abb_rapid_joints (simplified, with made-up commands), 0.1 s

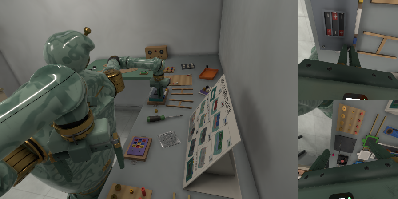R joints 147 49 -91 127 -90 120 -86, 346 -182 1081, -1 0 -100, 82 57 -1, 110. L joints 107 127 -95 131 121 -108 -51, 237 520 857, 0 1 -100, 100 0 0, 8. Torso joints 205. Base. Camera 598 -350 1404, -39 76 -51, 91 39 -12
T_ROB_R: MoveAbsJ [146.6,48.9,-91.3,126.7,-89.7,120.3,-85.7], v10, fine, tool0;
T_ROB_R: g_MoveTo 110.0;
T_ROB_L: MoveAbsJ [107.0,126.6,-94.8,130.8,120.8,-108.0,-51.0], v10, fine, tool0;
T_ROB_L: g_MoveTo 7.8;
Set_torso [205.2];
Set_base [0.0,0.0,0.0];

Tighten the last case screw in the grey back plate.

T_ROB_R: MoveAbsJ [146.6,48.9,-91.3,126.8,-89.7,120.2,-85.5], v10, fine, tool0;
T_ROB_L: MoveAbsJ [112.0,126.9,-97.3,130.9,122.0,-112.9,-75.3], v200, fine, tool0;
T_ROB_L: g_MoveTo 0.0;
